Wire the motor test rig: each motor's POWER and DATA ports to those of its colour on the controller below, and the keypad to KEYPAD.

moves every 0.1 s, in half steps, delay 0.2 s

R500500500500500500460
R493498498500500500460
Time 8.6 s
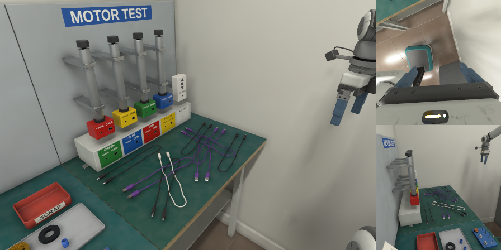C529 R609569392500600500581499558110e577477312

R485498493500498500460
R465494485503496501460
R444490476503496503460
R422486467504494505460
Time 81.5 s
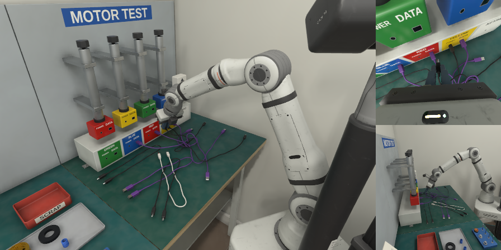C529 R471628482470585543581499559011e552539401

R467538497500482500500
R484532504
R491520504
R496510501
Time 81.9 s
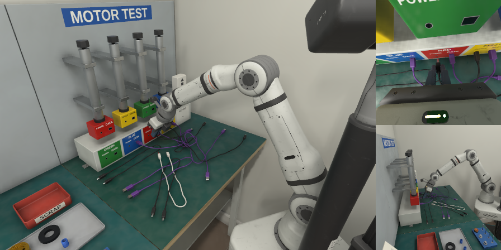C529 R460636478460585534564499577011e546544405

hold
hold
hold
hold
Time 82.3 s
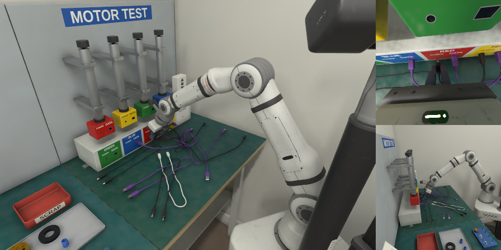C529 R459639479460585534564499577011e545545406

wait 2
R499500503
R495498504
R492498507
R490500508
R492500507
R493500509
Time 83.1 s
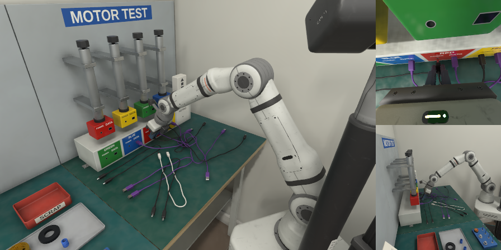C529 R458638480460585534564499577011e544546407

R489502511501500502500
R487502511
R487502511
R486502514
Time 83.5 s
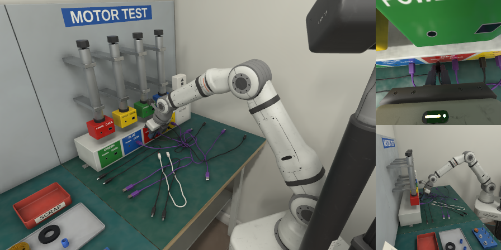C529 R456638481460586533563500577011e543547408

hold
hold
R496502506503500503500
R502502499
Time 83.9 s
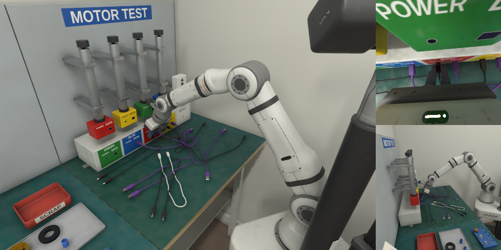C529 R456638481461586532563500577011e542548409

R504502499
hold
hold
R500500500500500500500
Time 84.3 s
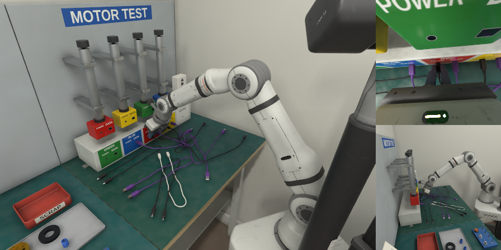C529 R456638481459585533563500578011e543547408

hold
hold
hold
R500500500500500500519
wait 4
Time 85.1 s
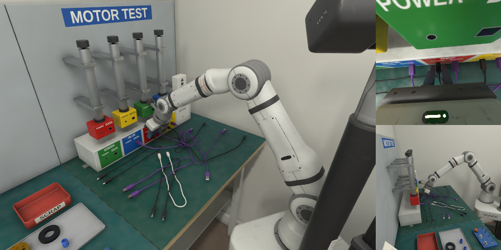C529 R456639481459585533563500578021e543547408

hold
R503496497
R509488495
R516478492500504500500
R527464492500510500500
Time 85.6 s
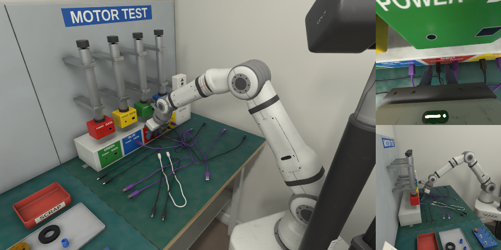C529 R456638481459585533563500578030e543547408

R540456498499520498500
R555454511499536498500
R565462525497548499500
R568472532497556497500
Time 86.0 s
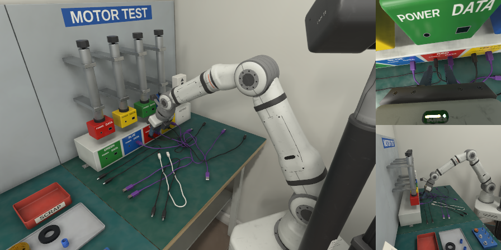C529 R461632480462585536569500573030e548542404

R570480538497562497500
R570490544497564497500
R569496547497562499500
R566504546496562500500
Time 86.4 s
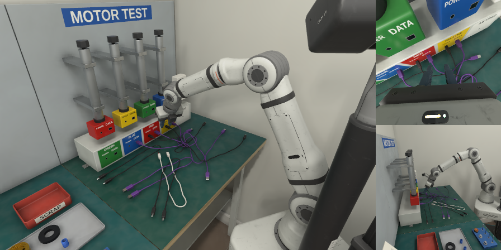C529 R475625486480586546591500541030e552540402

R561508543496562500500
R555512539496562500500
R545518534498562501500
R537520531498562501500
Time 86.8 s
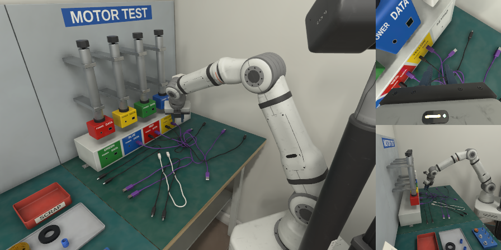C529 R490626496501588548600500497030e551542407

R533524530496560501500
R528526530496560501500
R525526527498556501500
R517530523498544501500
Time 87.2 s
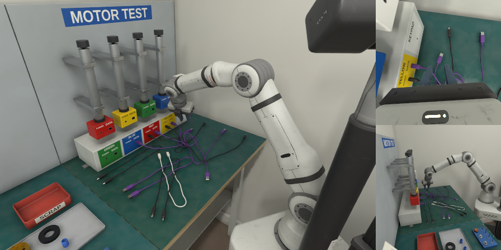C529 R498630503520589540589500454030e546549415

R509532518499530503500
R502528512501516502500
R498518505
R498508501500500500500
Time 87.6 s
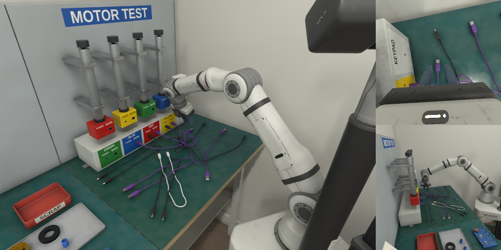C529 R502636508531590530569500427030e542557423

hold
hold
hold
hold
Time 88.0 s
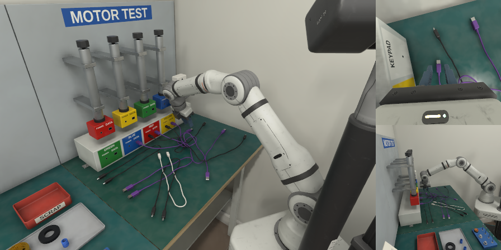C529 R502639508532590529567501426030e541559424

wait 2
R500508500502498499500
R498516501501496497500
R497528499502494495500
R497536499505492496500
R499532498505492496500
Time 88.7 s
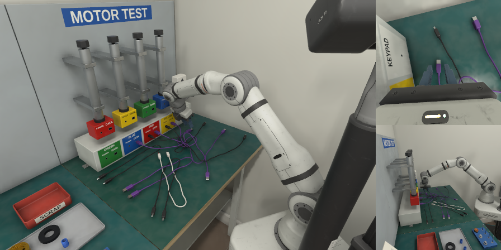C529 R501641509532590531568500427030e541559424

R499522498503494497500
R499512498
hold
hold
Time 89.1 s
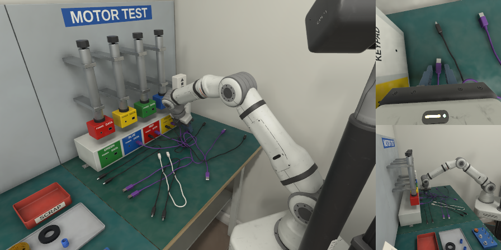C529 R501647508533588534572500430030e539560424

R500498500500500500470
hold
hold
hold
hold
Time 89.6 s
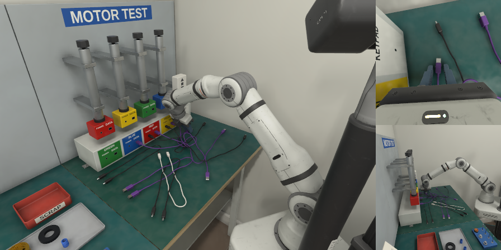C529 R501647508533588535572500431023e539560424

hold
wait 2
R500486500503500497500
R500468500508500493500
R497442499513496489500
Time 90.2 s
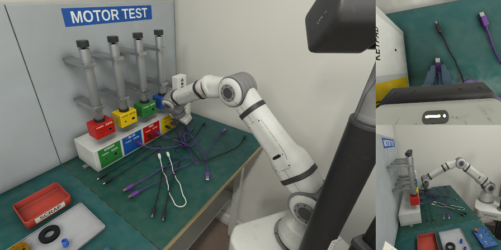C529 R501647508533588535572500431014e539560424

R497426499516488485500
R496426500517472487500
R494440500514456491500
R489452500511444494500
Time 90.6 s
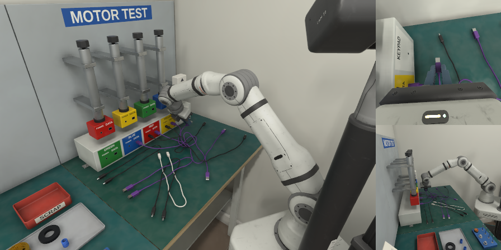C529 R501637508538582543575501433014e539557420

R487460499509438495500
R484462497507434497500
R484464497506434500500
R484464497506434500500
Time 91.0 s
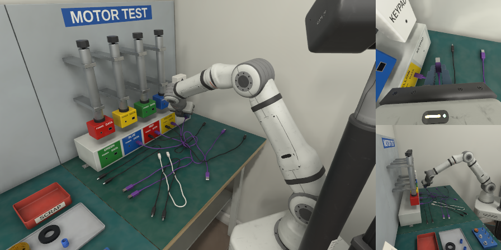C529 R498626508522576562594500466014e546547411

R483464496509436501500
R483462494507438502500
R484466491505440502500
R486472492505450502500
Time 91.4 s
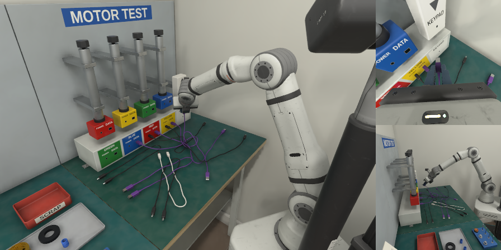C529 R495617507487571569598500518014e557538404

R490476495505460502500
R492482495505468502500
R494482496504470500500
R492482495502468499500
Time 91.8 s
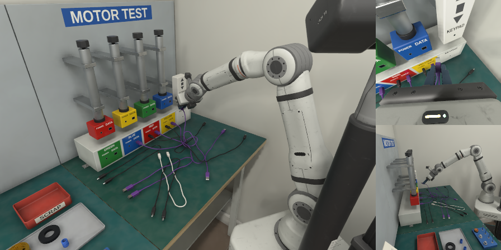C529 R492612506465569564588500548014e564535401

R488482496497464499500
R482482498494462496500
R474488505486470486500
R471498513478480474500
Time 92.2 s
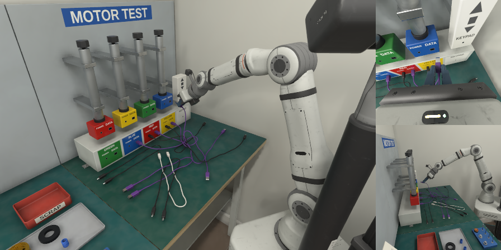C529 R490608505450569553572500569014e567534402

R477504517477492472500
R487504516481498477500
R494502507491500486500
R497502503
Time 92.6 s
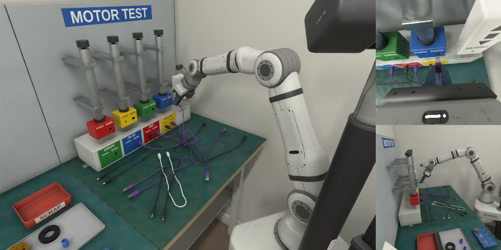C529 R485608508457583536563500577014e562539410

hold
hold
hold
hold
hold
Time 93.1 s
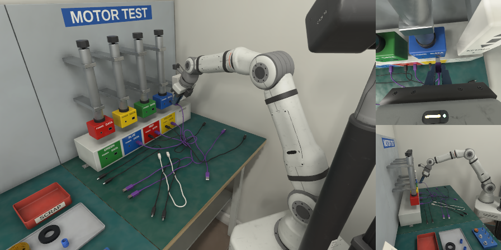C529 R484608508460585534563499577014e559542413

R500498500
R497498503
R494498507
R490500508
R490498508
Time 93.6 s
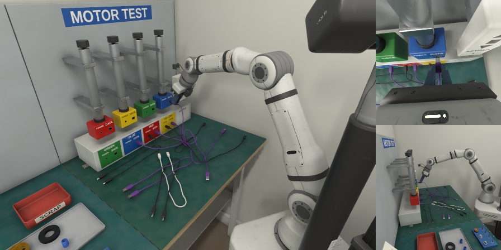C529 R484608509460585534563499577014e559542413

R490498508
R490498508
R488498509
R487498511501500502500
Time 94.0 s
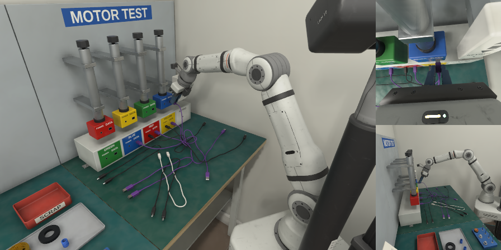C529 R482608510461586533563499577014e558544415

R483500513
R481500513
R481500513
R483500513
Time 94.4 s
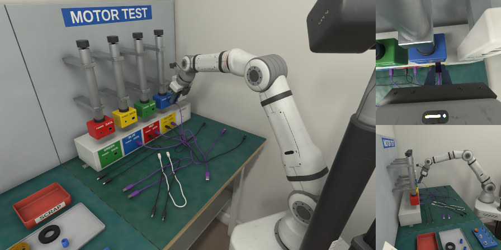C529 R481607511461586532563499577014e556545417

hold
hold
R493502505
R500502500
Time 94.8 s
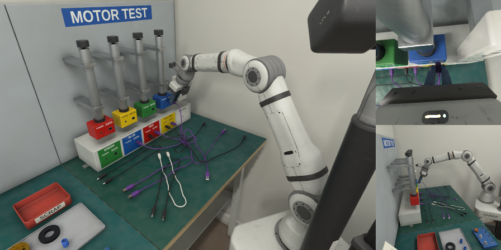C529 R481607511462587531563500578014e556546418

R501502497
hold
hold
R500500500500500500500
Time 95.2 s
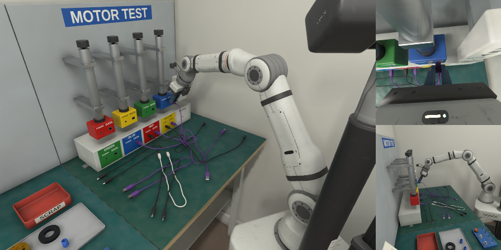C529 R481607511460586533563499577014e557545416

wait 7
R500500500500500500516
hold
hold
hold
hold
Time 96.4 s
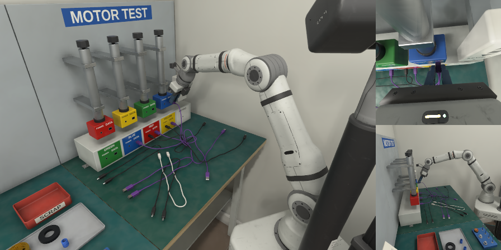C529 R481607511461586533563499577014e557545416

R503492497
R510484492
R516470479501498502500
R520458463
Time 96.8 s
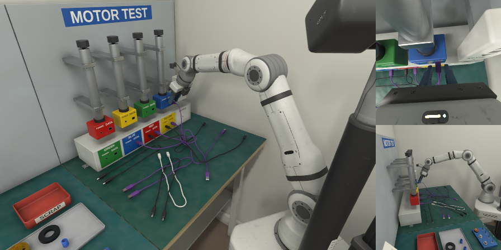C529 R481608511461586533563499577030e557545416

R512462442500488500500
R492480422499476498500
R469504407499466498500
R455522397499458498500
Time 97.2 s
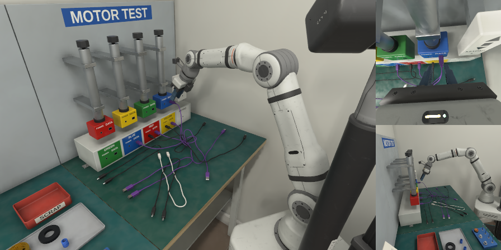C529 R485600504459585532560500580030e561539409

R447532394500452500500
R446534396498450501500
R446534394497450499500
R447532394499452498500
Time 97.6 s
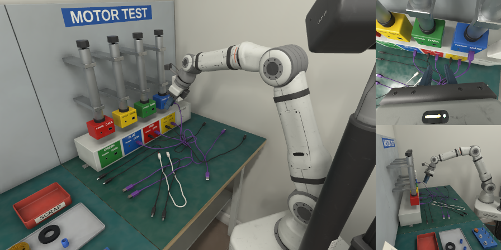C529 R478602486453586521539499592030e562536402

R447534394500452500500
R450532395498450501500
R450532395498450501500
R448534396500452500500
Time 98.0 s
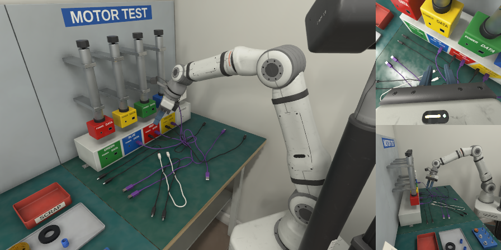C529 R465611461449586501500499600030e559535398

R445534399500452500500
R438536408499452498500
R429540420499452498500
R420542429500454500500
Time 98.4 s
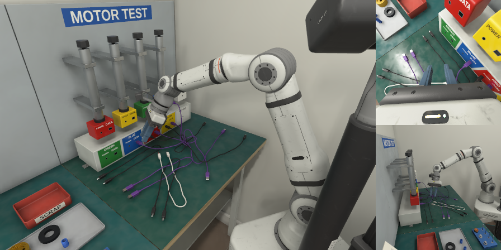C529 R455617441452586485469499595030e552537396

R416544435498456501500
R416544440498456501500
R424548452500462500500
R441550467500472500500
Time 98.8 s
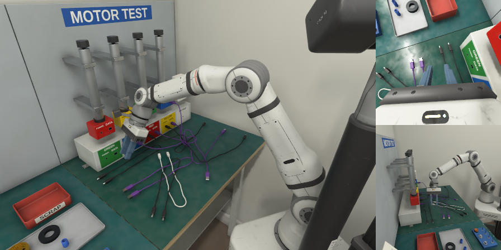C529 R438626423462587468436500577030e537546398

R462542484501484502500
R480532497
R493518503
R497506503498500501500
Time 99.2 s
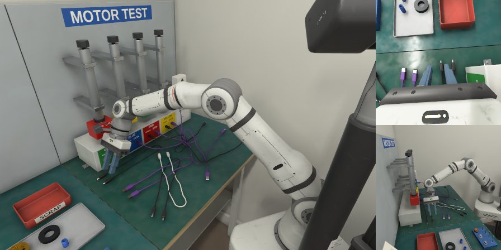C529 R425637416470587461421500561030e523559400

R501500502
R502500499500500500500
hold
hold
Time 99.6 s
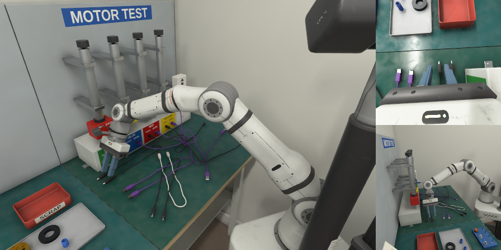C529 R424639416469587460420500560030e522561401

hold
R500506500
R498516501
R499530503501502497500
R501536502503502497500
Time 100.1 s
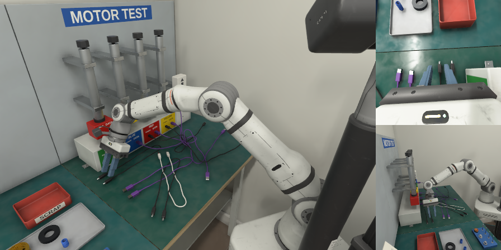C529 R424639416469587461420499560030e522561401

R500532500
R500522500
R500512500
hold
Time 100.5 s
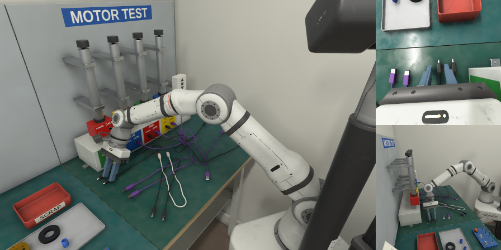C529 R424646416470588462421500561030e520563401

hold
R500500500502500499470
hold
hold
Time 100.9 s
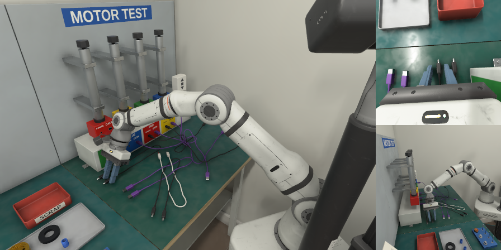C529 R424648416470588462421500561030e519563401

hold
hold
hold
hold
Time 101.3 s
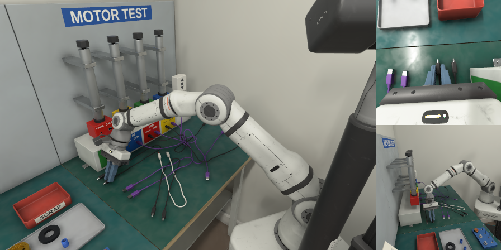C529 R424648416471588463421499561011e519563401

hold
R503488497
R509472495
R515448490
R521432488500502500500
R532428501500508500500
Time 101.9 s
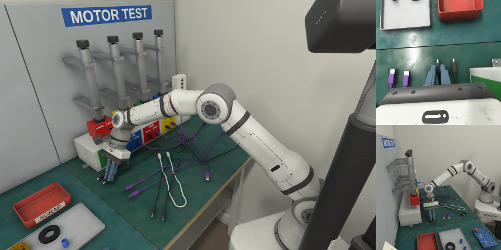C529 R424645416471588463421499561011e521562400

R540436521500516500500
R549450550500530500500
R553462572498542501500
R556468586498552501500
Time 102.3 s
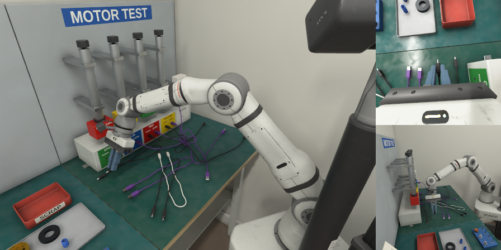C529 R429633415469588464423499564011e529552398

R558472592500554500500
R558472593500556500500
R557472594500556500500
R557472594501556502500
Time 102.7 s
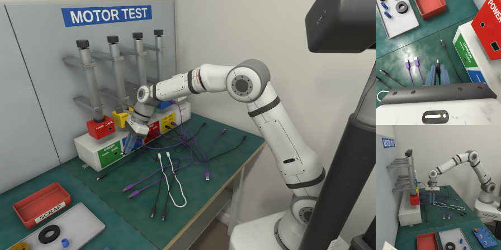C529 R442624433457587477452500588011e541544399

R558472593501554502500
R561472595500554500500
R559472595500556500500
R559474595503556501500
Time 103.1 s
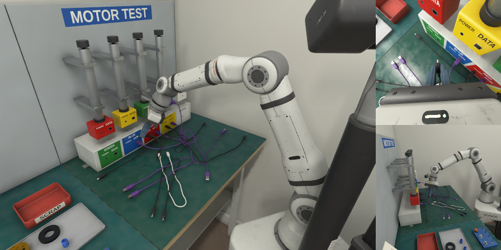C529 R454618453450587495490500600011e552539400

R561472595503554501500
R561472595502552499500
R557472596500548500500
R550474594501542502500
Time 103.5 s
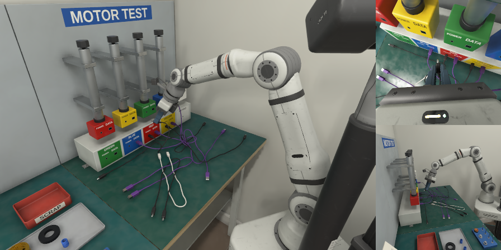C529 R467612473452586516530500595011e558536400

R544480588503534501500
R525490572502524499500
R506498555502516499500
R494506534
